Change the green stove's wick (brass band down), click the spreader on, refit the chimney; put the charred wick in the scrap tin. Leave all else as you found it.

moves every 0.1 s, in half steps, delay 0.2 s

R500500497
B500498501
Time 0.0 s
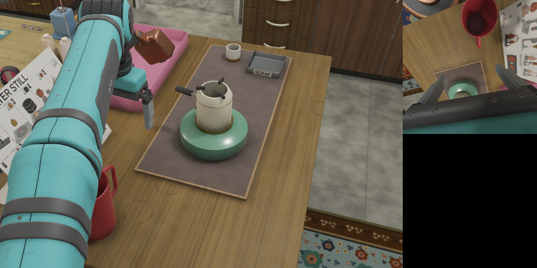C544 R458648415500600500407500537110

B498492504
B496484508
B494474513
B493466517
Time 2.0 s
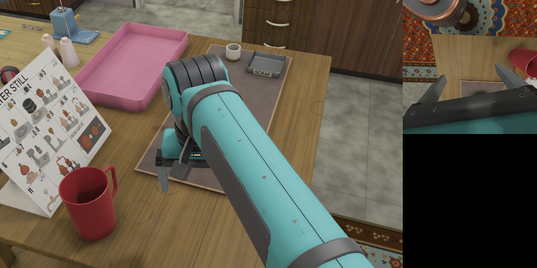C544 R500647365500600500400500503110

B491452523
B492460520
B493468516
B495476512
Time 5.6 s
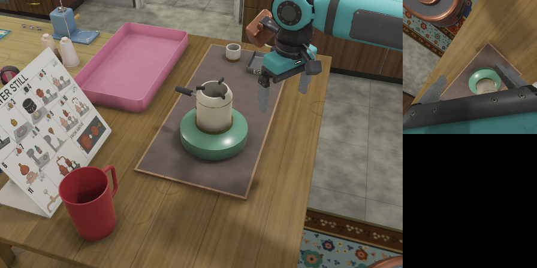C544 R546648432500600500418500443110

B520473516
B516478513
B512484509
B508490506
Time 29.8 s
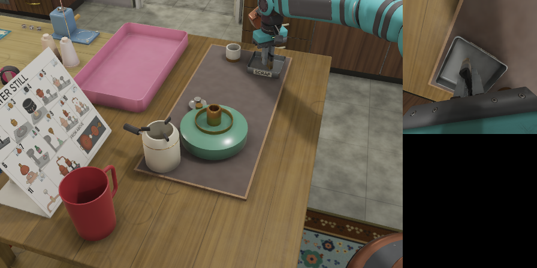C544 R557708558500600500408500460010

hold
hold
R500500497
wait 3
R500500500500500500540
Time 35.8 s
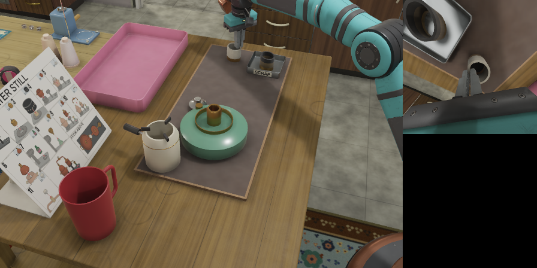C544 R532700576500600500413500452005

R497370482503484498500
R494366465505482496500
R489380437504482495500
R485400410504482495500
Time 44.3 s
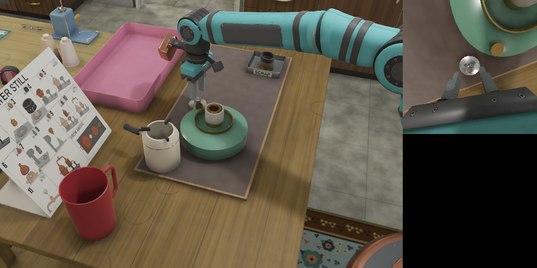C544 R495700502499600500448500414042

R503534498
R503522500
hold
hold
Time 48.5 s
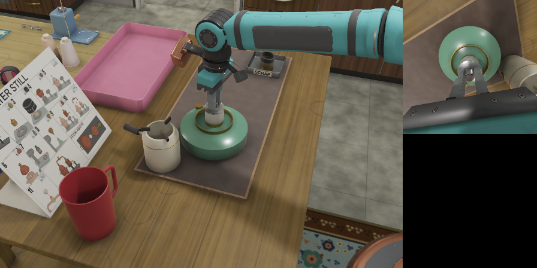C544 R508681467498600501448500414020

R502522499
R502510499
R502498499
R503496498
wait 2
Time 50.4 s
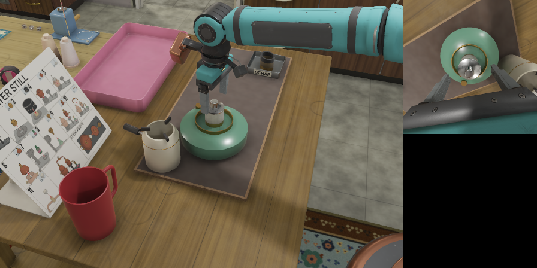C544 R507677466500600500448500414103

R399494435
R393506429
R394508428
R398508430
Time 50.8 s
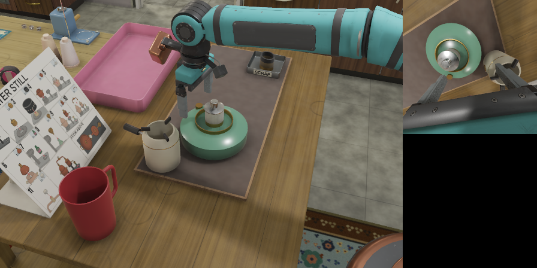C544 R493673458500600500448500414110

R410508439
R429506453
R455504468
hold
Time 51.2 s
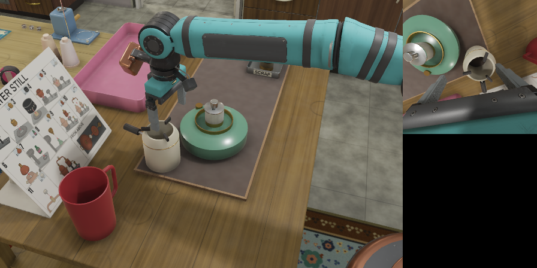C544 R476674447500600500448500414110

hold
hold
hold
R500516500
R500534500
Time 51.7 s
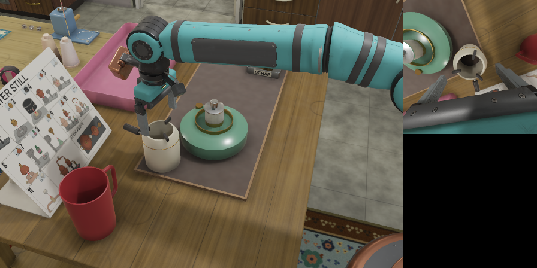C544 R472675444500600500448500414110

R500558500
R500574500
R501582502
R503584500
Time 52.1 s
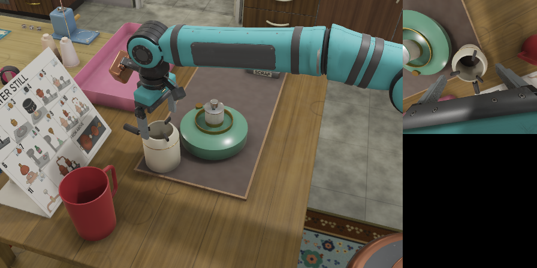C544 R472679444500600500448500414110

R503574500
R504560499
R502538499
hold
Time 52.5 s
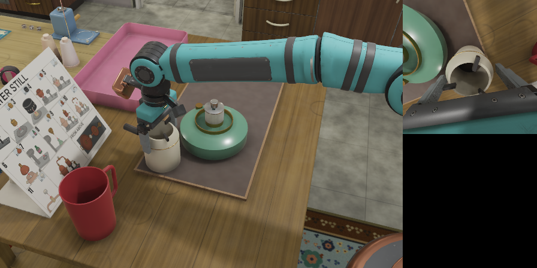C544 R471692444500600500448500414110

hold
R503500500500500500481
hold
hold
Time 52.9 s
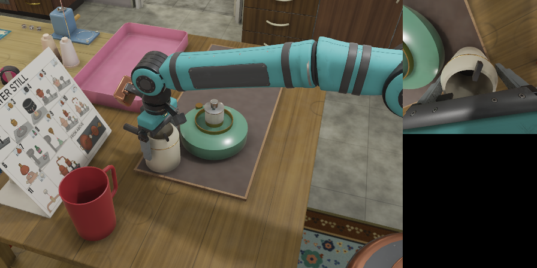C544 R471697444500600500448500414110

hold
R503496500
R503478500500500500490
R503452500
R502412499
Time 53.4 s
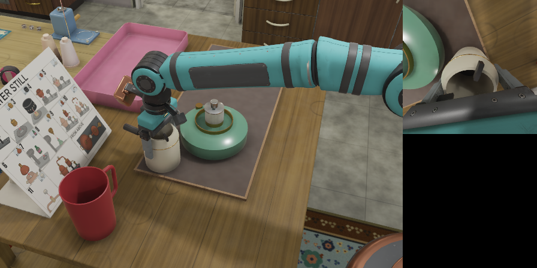C544 R471697444500600500448500414099

R504378499
R507358503
R516352508
R538364522
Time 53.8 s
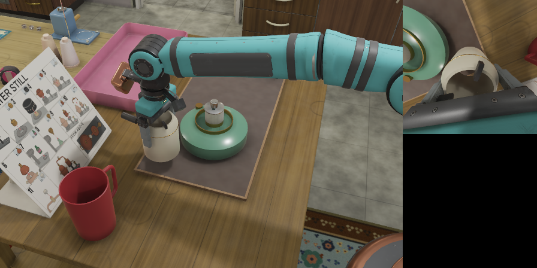C544 R472683444500600500448500414099

R564380538
R591414555
R611444568
R622474577
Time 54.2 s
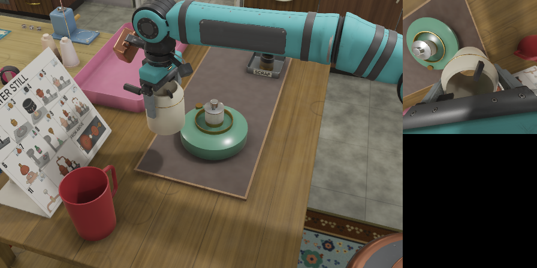C544 R478662448500600500448500414099

R625492578
R616514572
R600536561
R569564541
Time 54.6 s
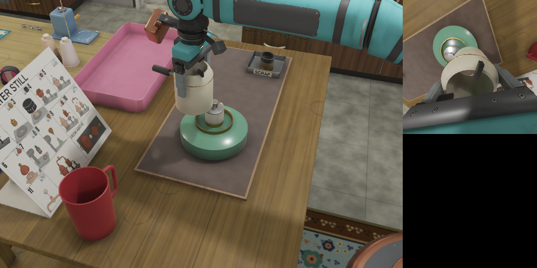C544 R497657460500600499448499414099

R539582524
R516582508
R506570501
R503544500
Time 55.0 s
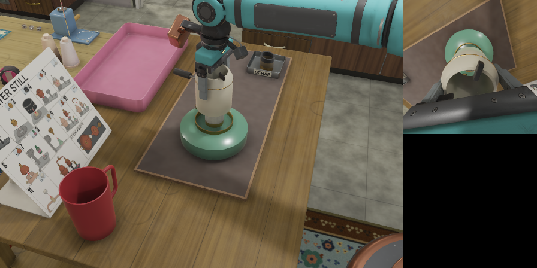C544 R507667467500600500448500414099

hold
hold
hold
hold
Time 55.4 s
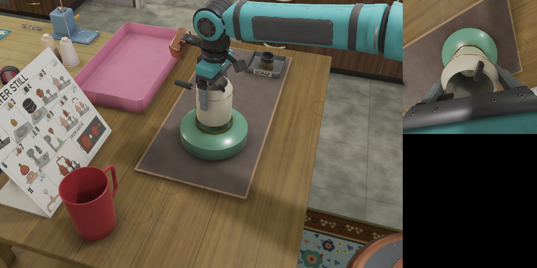C544 R508675467500600500448500414099

R503508498
R503516498
R504524499
R503524500
R503522500
R502518499
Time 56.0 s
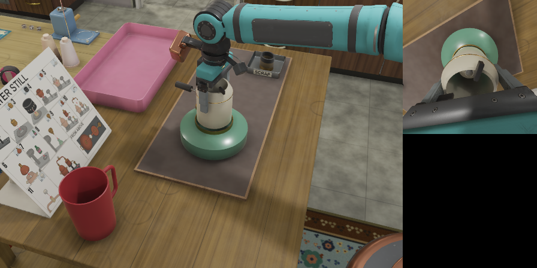C544 R508677467500600500448500414099

R502512499
hold
hold
hold
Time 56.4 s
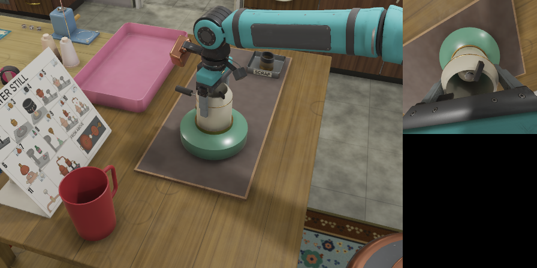C544 R508680467500600500448500414099

hold
R503502500501500502511
hold
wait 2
R503492500
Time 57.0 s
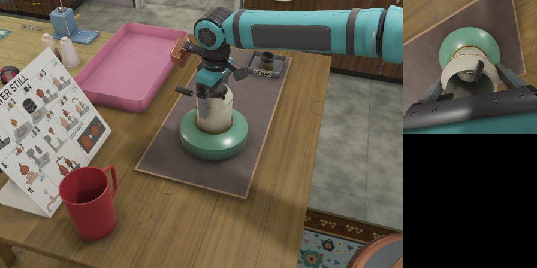C544 R508681467500600500448500414110

R503474500
R503446500
R502414499
R502390499
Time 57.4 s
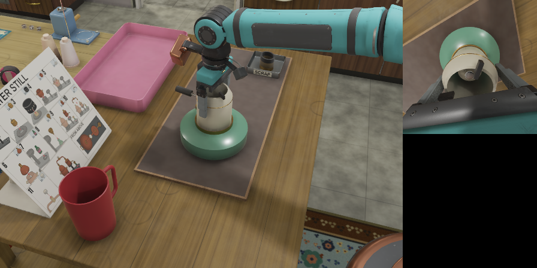C544 R508679467500600500448500414110

R502376499
R503386500
R504410499
R504442499
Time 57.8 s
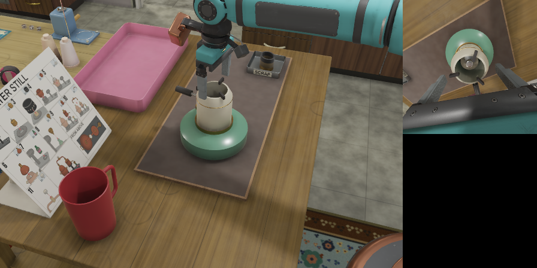C544 R508661467499600500448500414110

hold
hold
hold
hold
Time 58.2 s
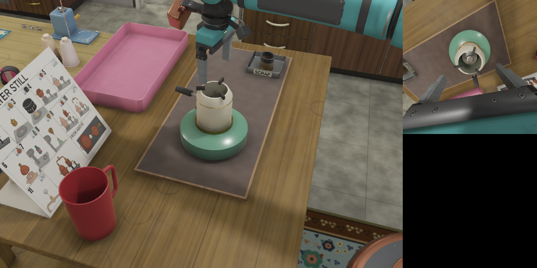C544 R508652467499600500448500414110

hold
hold
hold
hold
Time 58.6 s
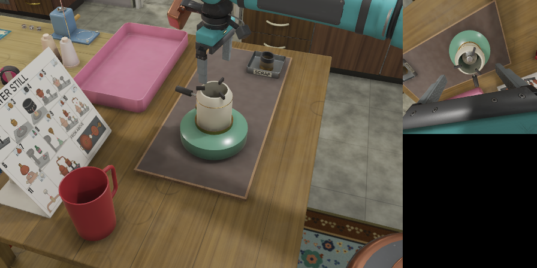C544 R508652467500600500448500414110

hold
hold
hold
hold
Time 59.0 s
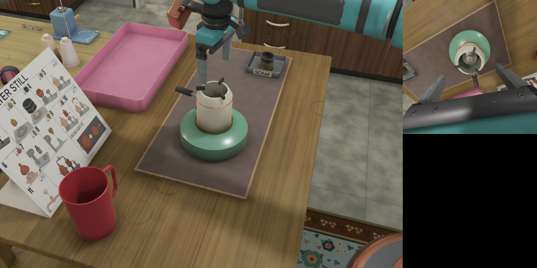C544 R508652467500600500448500414110

done
